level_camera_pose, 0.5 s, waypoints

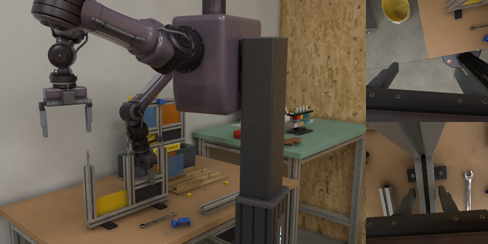R -141 512 1480, 15 98 14, 71 -1 -71, 44. L -327 228 1089, 1 100 -1, 87 0 50, 110. Base. Camera 1344, 0 19 98, 100 1 0
R465628620515598514571499429044 L418557522501600499587500550110 B500500500

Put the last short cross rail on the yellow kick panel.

R462613621515598514571499430050
